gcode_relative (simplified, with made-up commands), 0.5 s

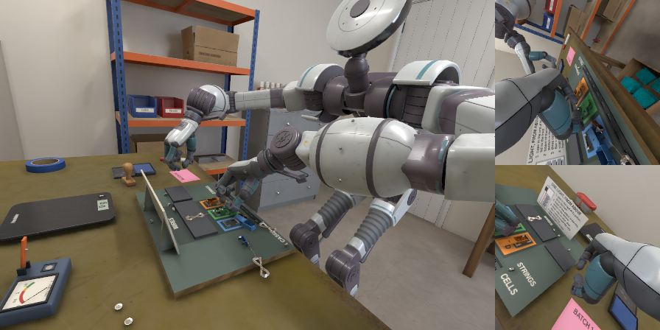R 680 -234 71, 0 0 -100, 91 42 0, 3, tips 24 41 133, 27 75 136, 9 54 93. L 633 -5 38, 58 -3 -81, -2 100 -5, 6, tips 24 -39 134, 26 -76 136, 9 -54 92. Base. Camera 918 526 357, -53 -79 -31, -84 53 9

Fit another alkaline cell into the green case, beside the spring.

T1 G91 G1 X0.0 Y0.0 Z0.0 A0.0 B0.0 C0.0 S2.7
T2 G91 G1 X2.8 Y0.8 Z7.2 A1.6 B20.6 C0.8 S5.1
